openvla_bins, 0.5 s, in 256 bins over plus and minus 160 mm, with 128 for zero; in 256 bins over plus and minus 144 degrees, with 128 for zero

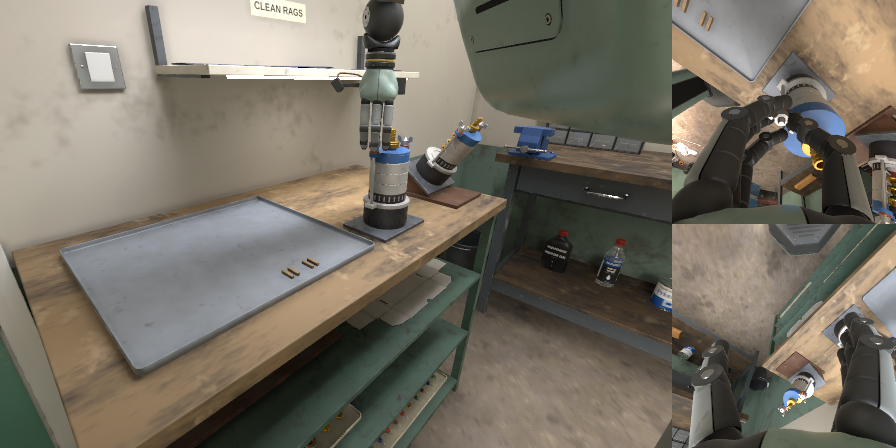R 394 -256 551, -2 92 40, -100 -1 -2, 126, tips 0 -75 145, 23 74 147, 0 74 147, -23 74 147. L 84 -174 724, -2 92 40, 13 -39 91, 13, tips 0 13 144, 23 -1 143, 0 -17 147, -23 -1 143. Base. Camera 343, 2 -92 -40

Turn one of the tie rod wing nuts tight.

128 128 128 128 128 128 255 128 128 128 128 128 128 128 128 128 128 128 128 130 129 127 127 171 147 0 128 128 128 128 128 128 128 128 128 128 128 128 128 128 128
